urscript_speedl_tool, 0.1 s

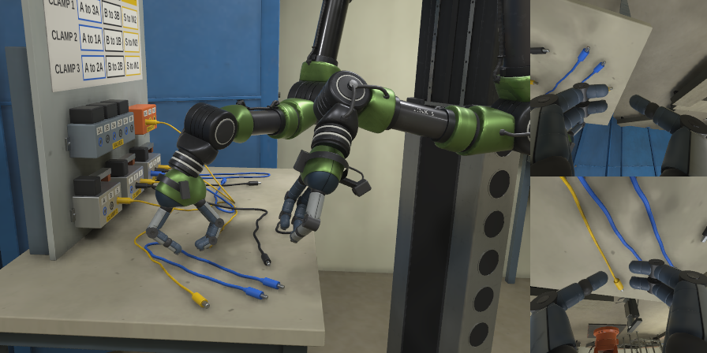R -134 346 798, 13 98 -17, 93 -7 36, 26, tips 0 -22 129, 12 21 131, -12 21 130. L 44 273 693, -39 92 -4, 9 0 -100, 26, tips 0 22 129, 12 -21 131, -12 -21 130. Base. Camera 405, 0 25 97, 100 -1 0

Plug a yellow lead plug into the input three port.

speedl(in_tool([-0.152, -0.029, 0.080, 0.05, 0.06, -0.50]), a=5) # right
rq_move(203) # right
set_thumb([0.000, 0.000, 0.000]) # right
set_index([0.000, 0.000, 0.000]) # right
set_middle([0.000, 0.000, 0.000]) # right
speedl(in_tool([0.000, 0.000, 0.000, 0.00, 0.00, 0.00]), a=5) # left
rq_move(202) # left
set_thumb([0.000, 0.000, 0.000]) # left
set_index([0.000, 0.000, 0.000]) # left
set_middle([0.000, 0.000, 0.000]) # left
set_base([0.000, 0.000, 0.00])
